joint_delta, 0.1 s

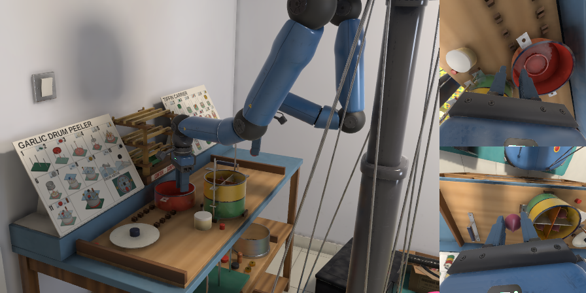R joints -7 -16 125 -1 -106 -7, 340 -188 992, 6 -2 -100, -24 97 -3, 34. L joints -22 22 61 0 -84 -106, 530 34 889, 0 0 -100, 79 -61 0, 30. Torso joints 834. Base. Camera -168 1253 1480, 40 -87 -30, -91 -42 3

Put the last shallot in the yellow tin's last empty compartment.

R409525467503493447466 L501501493501509493500 B500500500
